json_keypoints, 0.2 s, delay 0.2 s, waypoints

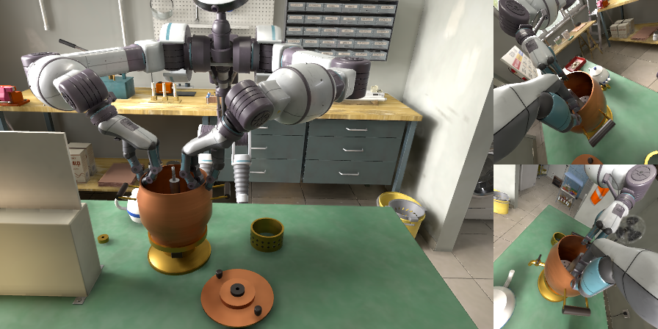R 728 -176 1065, 0 0 -100, 23 97 0, 0, tips 21 52 152, 29 69 154, 6 71 154. L 766 -8 1064, -1 0 -100, 24 97 0, 0, tips 22 -51 152, 30 -69 154, 6 -70 154. Base. Camera 1518 78 1482, -90 2 -43, 1 100 2
{"right": {"points": [727.3, -176.4, 1184.9, 725.2, -186.1, 1064.9, 729.8, -166.6, 1064.9], "thumb": [21.2, 52.2, 151.6], "index": [29.1, 68.8, 154.1], "middle": [5.9, 71.2, 153.6]}, "left": {"points": [766.7, -8.7, 1184.1, 768.2, 1.4, 1064.1, 763.4, -18.0, 1064.1], "thumb": [21.6, -50.9, 152.3], "index": [30.5, -68.9, 153.8], "middle": [5.6, -69.9, 154.0]}, "base": [0.0, 0.0, 0.000]}

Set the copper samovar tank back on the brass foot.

{"right": {"points": [729.2, -176.8, 1181.9, 725.9, -186.2, 1061.9, 730.7, -166.8, 1061.9], "thumb": [24.5, 75.4, 141.2], "index": [28.9, 51.5, 146.6], "middle": [6.3, 63.7, 150.5]}, "left": {"points": [766.5, -9.0, 1181.1, 768.2, 1.9, 1061.2, 763.3, -18.4, 1061.1], "thumb": [24.7, -75.3, 141.7], "index": [29.3, -51.0, 145.8], "middle": [6.3, -61.4, 149.8]}, "base": [-0.3, 0.4, 0.000]}
